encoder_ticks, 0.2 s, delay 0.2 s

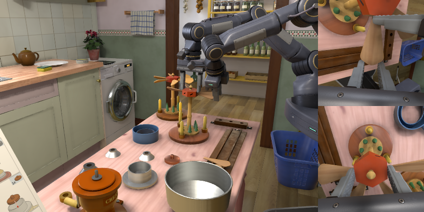R joints -12 56 9 50 -29 82 -32, 625 -96 216, 2 -2 -100, 83 -56 3, 59. L joints -35 58 -37 64 -141 -82 148, 531 -30 200, -25 -43 -87, -48 -72 49, 24. Torso joints 513. Base. Camera 831 951 482, -7 -95 -31, -100 7 -1
1912,2683,2156,2612,1719,2980,1681,59,1646,2711,1630,2776,448,1118,3727,24,513,0,0,2048

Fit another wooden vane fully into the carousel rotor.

1914,2696,2160,2588,1728,2998,1667,50,1645,2702,1629,2788,454,1134,3719,23,513,0,0,2048
